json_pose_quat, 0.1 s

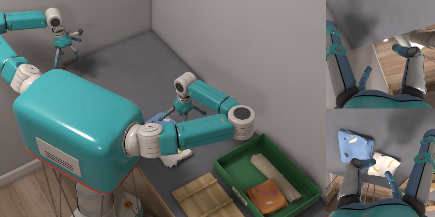R 363 -236 138, 0 0 -100, -74 -67 0, 33, tips 0 -23 123, 96 0 108, 0 23 123, -96 0 109. L 386 389 181, 8 -13 -99, 4 -99 13, 69, tips 0 41 123, 97 0 108, 0 -42 123, -96 0 109. Base. Camera -641 -709 1484, 57 32 -76, 51 -86 2
{"right": {"position": [0.363, -0.236, 0.138], "rotation": [0.001, -0.914, 0.405, 0.003], "gripper": 0.033, "thumb": [0.000, -0.023, 0.123], "index": [0.096, 0.000, 0.108], "middle": [0.000, 0.023, 0.123], "ring": [-0.096, 0.000, 0.109]}, "left": {"position": [0.386, 0.389, 0.181], "rotation": [0.064, 0.997, 0.024, 0.037], "gripper": 0.069, "thumb": [0.000, 0.041, 0.123], "index": [0.097, 0.000, 0.108], "middle": [0.000, -0.042, 0.123], "ring": [-0.096, 0.000, 0.109]}, "base": [0.000, 0.000, 0.000]}

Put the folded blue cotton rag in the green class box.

{"right": {"position": [0.368, -0.193, 0.126], "rotation": [0.004, -0.939, 0.344, 0.002], "index": [0.097, 0.000, 0.108], "ring": [-0.097, 0.000, 0.108]}, "left": {"position": [0.386, 0.388, 0.182], "gripper": 0.070, "thumb": [0.000, 0.042, 0.123], "ring": [-0.097, 0.000, 0.108]}}
